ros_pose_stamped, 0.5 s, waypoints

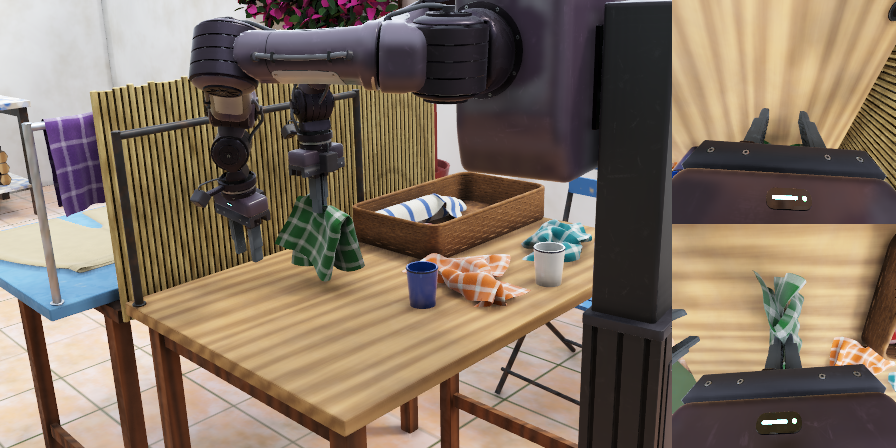R 544 -38 165, 0 0 -100, -9 -100 0, 3. L 576 135 116, 7 -15 -99, 99 -14 9, 42. Camera -448 1068 583, 62 -72 -29, -77 -64 -5
right_pose: {position: {x: 0.5437, y: -0.0380, z: 0.1648}, orientation: {x: 0.999, y: -0.044, z: -0.002, w: 0.002}}
right_gripper: {position: 0.0032}
left_pose: {position: {x: 0.5763, y: 0.1346, z: 0.1161}, orientation: {x: 0.754, y: 0.652, z: -0.023, w: 0.080}}
left_gripper: {position: 0.0422}

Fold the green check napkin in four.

right_pose: {position: {x: 0.5466, y: -0.0701, z: 0.2169}, orientation: {x: 0.991, y: -0.130, z: 0.038, w: -0.004}}
right_gripper: {position: 0.0055}
left_pose: {position: {x: 0.5762, y: 0.1346, z: 0.1162}, orientation: {x: 0.754, y: 0.652, z: -0.023, w: 0.080}}
